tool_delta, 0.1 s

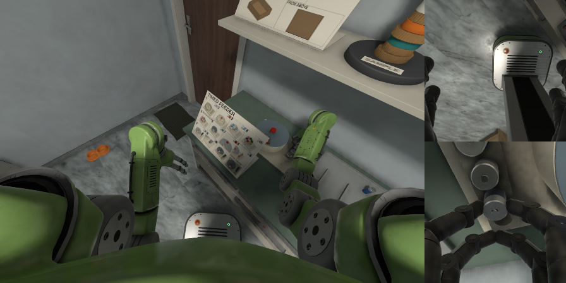R 507 711 413, 16 98 7, -43 1 90, 19, tips 18 -17 146, 18 17 146, -18 5 142, -18 -5 142. L -195 601 235, 0 100 0, 100 0 -6, 126, tips 18 74 147, 18 -74 147, -18 -74 147, -18 74 147. Base. Camera 781, 0 85 53, 100 0 0

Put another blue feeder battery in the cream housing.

R501500508500500500486t500522490i500469484m500482490r500518490 L500500500 B500500500
